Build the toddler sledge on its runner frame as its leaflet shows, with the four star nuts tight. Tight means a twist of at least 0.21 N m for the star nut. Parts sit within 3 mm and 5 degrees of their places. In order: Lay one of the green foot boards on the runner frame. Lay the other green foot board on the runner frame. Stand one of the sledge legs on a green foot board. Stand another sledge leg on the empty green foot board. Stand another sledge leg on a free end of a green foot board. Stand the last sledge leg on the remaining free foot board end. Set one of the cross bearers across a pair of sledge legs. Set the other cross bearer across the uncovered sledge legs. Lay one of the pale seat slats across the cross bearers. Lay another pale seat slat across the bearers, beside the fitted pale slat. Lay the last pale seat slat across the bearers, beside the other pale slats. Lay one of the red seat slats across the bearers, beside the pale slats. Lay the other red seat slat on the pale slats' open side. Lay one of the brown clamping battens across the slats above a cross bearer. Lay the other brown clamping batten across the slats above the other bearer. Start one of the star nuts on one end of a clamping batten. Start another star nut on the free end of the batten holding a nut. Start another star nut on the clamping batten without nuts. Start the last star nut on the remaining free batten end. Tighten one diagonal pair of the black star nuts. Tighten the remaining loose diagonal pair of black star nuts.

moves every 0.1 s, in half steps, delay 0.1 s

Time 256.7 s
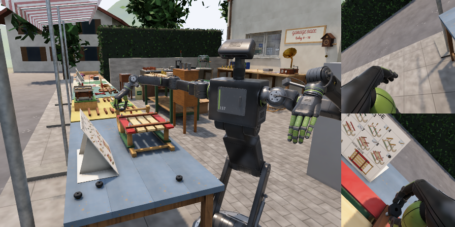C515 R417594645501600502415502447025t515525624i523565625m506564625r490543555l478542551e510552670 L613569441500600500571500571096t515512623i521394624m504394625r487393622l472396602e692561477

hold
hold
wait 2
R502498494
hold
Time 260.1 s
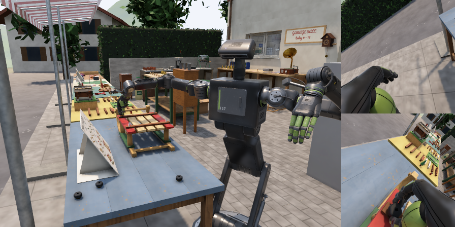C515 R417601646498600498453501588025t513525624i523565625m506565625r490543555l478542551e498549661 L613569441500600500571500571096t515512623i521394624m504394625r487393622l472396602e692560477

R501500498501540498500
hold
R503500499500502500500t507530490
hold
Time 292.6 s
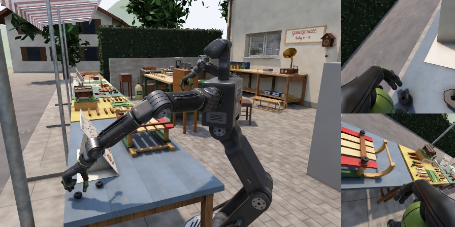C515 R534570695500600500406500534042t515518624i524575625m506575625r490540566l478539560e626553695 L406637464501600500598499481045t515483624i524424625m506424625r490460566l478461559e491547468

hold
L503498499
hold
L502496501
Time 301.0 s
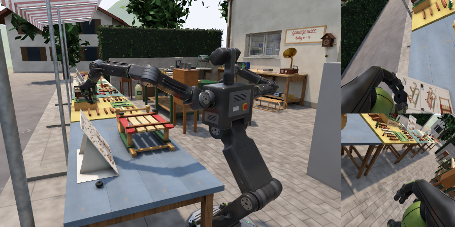C515 R610580725499600500432500573042t515518624i524575625m506575625r490540566l478539560e691564682 L390567580502600500578498438024t516474624i524435625m506434625r490457556l478458551e477528540

hold
hold
hold
hold
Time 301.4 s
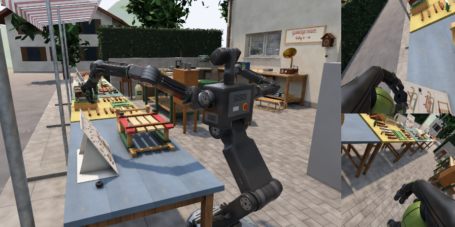C515 R612579724500600500433500574042t515518624i524575625m506575625r490540566l478539560e693563682 L390568582502600500577498437024t516474624i524435625m506434625r490457556l478458551e477528542

hold
hold
hold
hold
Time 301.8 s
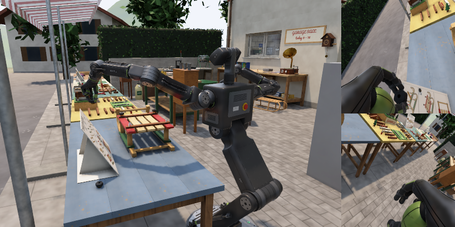C515 R612580725500600500433500574042t515518624i524575625m506575625r490540566l478539560e693563682 L390568582502600500577499437024t516474624i524435625m506434625r490457556l478458551e477528542

L507492500500504500500
L517488504500508500500
L535490509500516500500
L551496510500524500500
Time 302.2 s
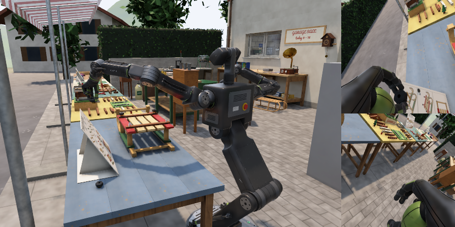C515 R612580725500600500433500574042t515518624i524575625m506575625r490540566l478539560e693563682 L392566583502600500575499433024t516474624i524435625m506434625r490457556l478458551e477527541

L564498511500532500500
L569496515500536500500t502470489i497517494
L571498516500536500500e519508460
L573498517500536500500
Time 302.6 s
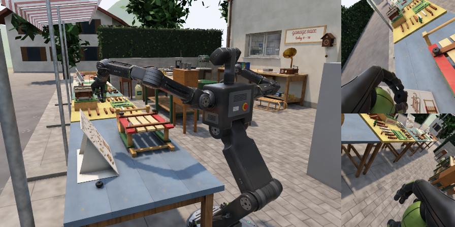C515 R612580725500600500433500574042t515518624i524575625m506575625r490540566l478539560e693563682 L405566586501600500556499417024t516474624i524435625m506434625r490457556l478458551e481529532

L573498517498536499500
L573498517498538499500
L573500517501538498500
L572500518501536498500e507516478
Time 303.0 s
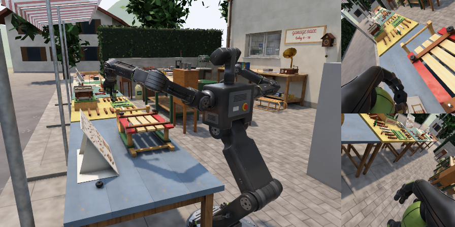C515 R612580725500600500433500574042t515518624i524575625m506575625r490540566l478539560e693564682 L421566590501600499531499405024t515474624i524435625m506434625r490457556l478458551e484532524

L572498518499536497500e508510484
L572498518498536499500e506510487
L572500518500538500500e503514488
L573498517501538498500e502514489
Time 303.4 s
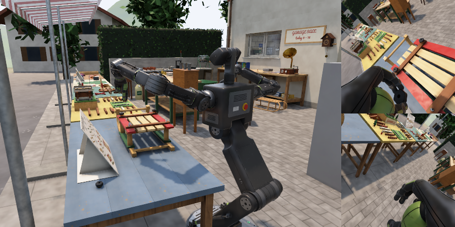C515 R612580725500600500433500574042t515518624i524575625m506575625r490540566l478539560e693564682 L436566594500600499505499400024t515474624i524435625m506434625r490457556l478458551e486535520

L572498518501536498500e500512493
L572500518501536498500
L572500518500538500500
L572498518500538500500
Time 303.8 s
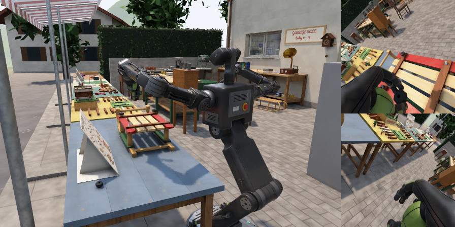C515 R612580725500600500433500574042t515518624i524575625m506575625r490540566l478539560e693563682 L452566597500600499477499403024t515474624i524435625m506434625r490457556l478458551e486538518

L572498518499536497500
L572498518499536497500e495498508
L571500520501538498500e495496508
L572500518500538500500e493494510
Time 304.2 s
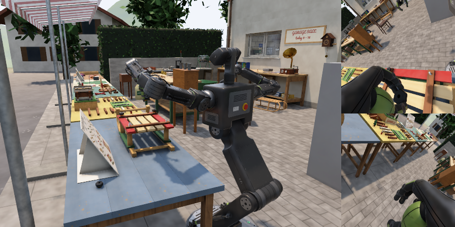C515 R612580725500600500433500574042t515518624i524575625m506575625r490540566l478539560e693564682 L467566601500600499451499413024t515474624i524435625m506434625r490457556l478458551e484539519

L572500518500536500500e494488513
L571504520501536498500e495484516
L571516520501536498500
L569532519501536498500
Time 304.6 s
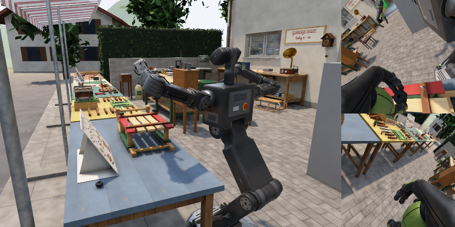C515 R612580725500600500433500574042t515518624i524575625m506575625r490540566l478539560e693563682 L483567605500600499429499430024t515474624i524435625m506434625r490457556l478458551e483536522

L561556516501532498500
L550578511501526498500
L532590506500516500500
L515588503500508500500e486530503
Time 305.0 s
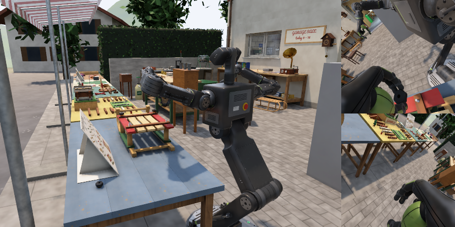C515 R612580725500600500433500574042t515518624i524575625m506575625r490540566l478539560e693563682 L495581608500600499415499447024t515474624i524435625m506434625r490457556l478458551e480537525

L504568501
L500544500
L498520499
hold
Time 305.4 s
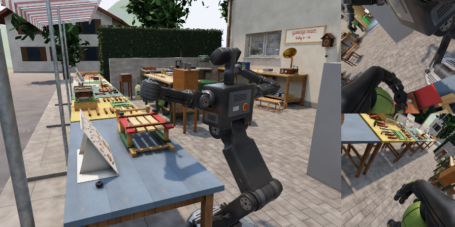C515 R612580725500600500433500574042t515518624i524575625m506575625r490540566l478539560e693563682 L496594609500600499414500449024t515474624i524435625m506434625r490457556l478458551e478543526

hold
L500498500
hold
L501504498
L501514498
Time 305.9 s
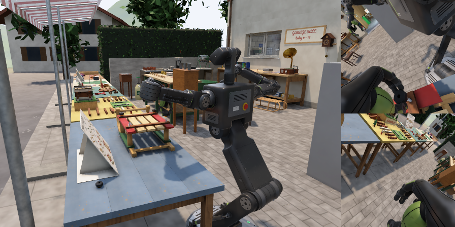C515 R612580725500600500433500574042t515518624i524575625m506575625r490540566l478539560e693563682 L496594609500600499414500449024t515474624i524435625m506434625r490457556l478458551e478544526

L499518497
L499518497
L499516497502500501500
L501512498t504470489i497518494m500513495
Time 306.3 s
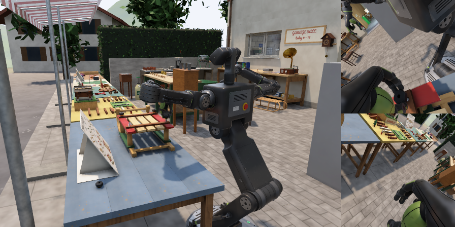C515 R612580725500600500433500574042t515518624i524575625m506575625r490540566l478539560e693563682 L496598608500600499414500449024t515474624i524435625m506434625r490457556l478458551e477546525

L500506500
L500502500
hold
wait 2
L499500497
